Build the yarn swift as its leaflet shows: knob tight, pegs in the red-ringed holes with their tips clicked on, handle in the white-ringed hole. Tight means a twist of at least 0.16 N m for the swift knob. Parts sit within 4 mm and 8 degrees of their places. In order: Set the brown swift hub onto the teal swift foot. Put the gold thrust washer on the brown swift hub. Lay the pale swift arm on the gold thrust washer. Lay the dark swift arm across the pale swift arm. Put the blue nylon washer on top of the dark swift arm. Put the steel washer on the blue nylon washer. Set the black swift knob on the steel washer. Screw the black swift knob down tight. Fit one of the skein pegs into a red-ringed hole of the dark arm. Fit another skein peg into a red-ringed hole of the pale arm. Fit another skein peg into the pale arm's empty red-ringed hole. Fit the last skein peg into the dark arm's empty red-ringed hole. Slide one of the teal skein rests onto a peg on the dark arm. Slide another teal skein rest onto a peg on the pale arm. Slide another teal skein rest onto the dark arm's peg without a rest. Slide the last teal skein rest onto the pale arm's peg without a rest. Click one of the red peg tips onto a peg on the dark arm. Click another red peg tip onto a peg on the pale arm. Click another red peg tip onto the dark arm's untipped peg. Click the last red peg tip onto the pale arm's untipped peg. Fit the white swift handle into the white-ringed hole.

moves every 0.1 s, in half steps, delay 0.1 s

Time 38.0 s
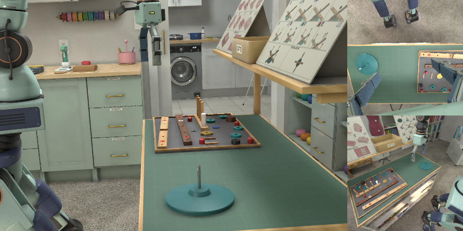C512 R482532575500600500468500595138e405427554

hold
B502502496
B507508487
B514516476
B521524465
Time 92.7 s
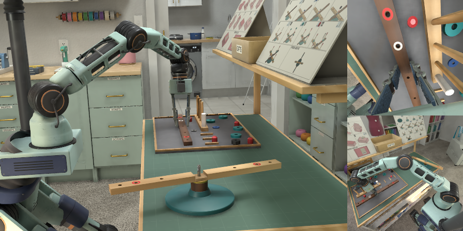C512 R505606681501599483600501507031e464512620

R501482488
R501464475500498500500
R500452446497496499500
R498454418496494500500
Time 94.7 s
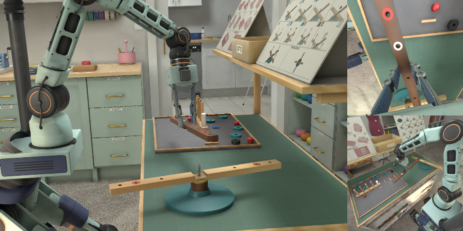C512 R510581582507596474597500525031e433473572

R504484393497496499500
R504484393497496499500e476494474
R504486390497496499500
R505488392497496499500
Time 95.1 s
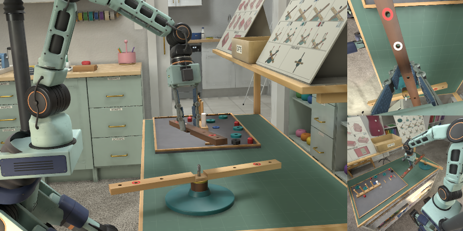C512 R511579562508596473596500528031e429472568

R503490391500496500500
R503494391
R502500389503498501500
R499504393505498502500
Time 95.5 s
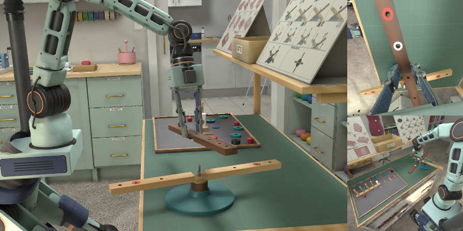C512 R512577538508596475595500530031e427472562

R496510392508498503500
R497516398508498503500
R496518417508500503500e516518447
R498516443507502501500
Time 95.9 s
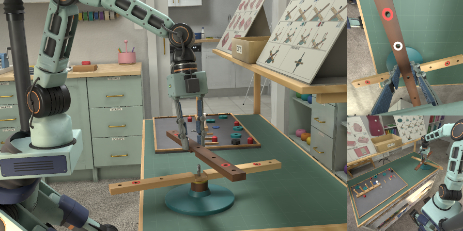C512 R512580516506598482595500532031e430475553

R499508471503500501500
R499502494500500500500
hold
hold
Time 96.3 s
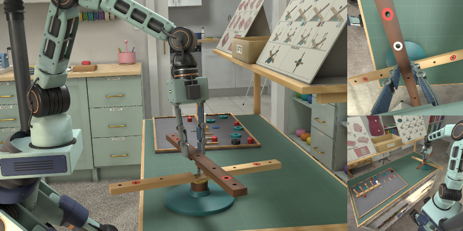C512 R512582510506599484595500532031e432477547

R502504499
R502510499500502500500
R502512499
R500512500
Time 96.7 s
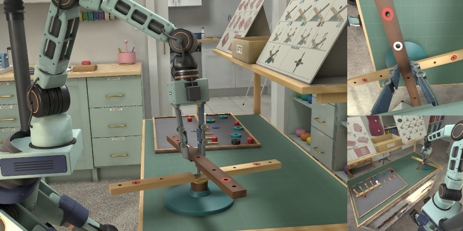C512 R512584510505599484595500531031e433478546

R500516500
R500518500
R500512500
R500504500
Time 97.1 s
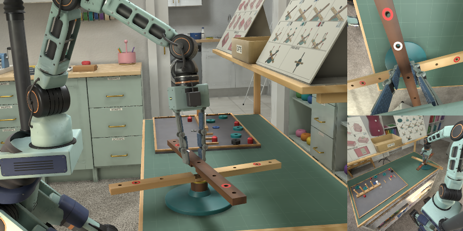C512 R512587510505599484595500531031e434478546

hold
hold
R500506500
R500516500
R500520500
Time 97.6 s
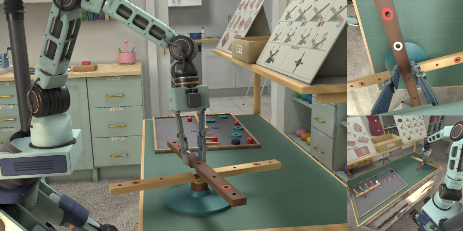C512 R512588510505599484595500531031e435479545

R500518500
R500510500
hold
hold
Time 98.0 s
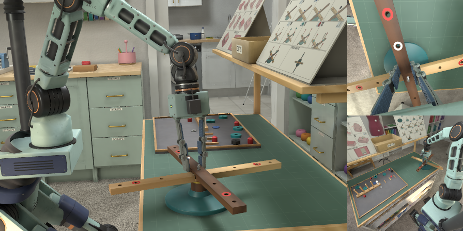C512 R512591510505599484595500531031e435479545

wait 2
R500502500
R500506500
hold
R500506500
hold
